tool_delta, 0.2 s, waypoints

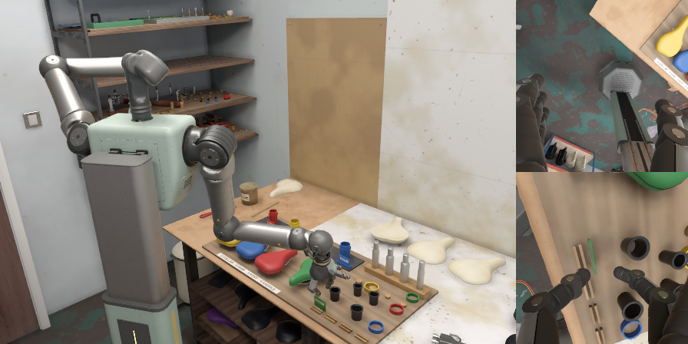R 181 958 1299, 7 96 27, 81 -21 54, 27, tips 0 -23 145, 23 103 129, 0 22 146, -23 98 133. L -517 521 1823, 0 100 0, 96 0 -29, 126, tips 0 76 145, 23 -74 147, 0 -74 147, -23 -74 147. Base. Camera 1059, -2 36 93, 100 5 0

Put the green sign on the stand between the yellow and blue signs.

R492494503498498499501t500499500i500500500m500500500r500504496 L501499500 B500500500
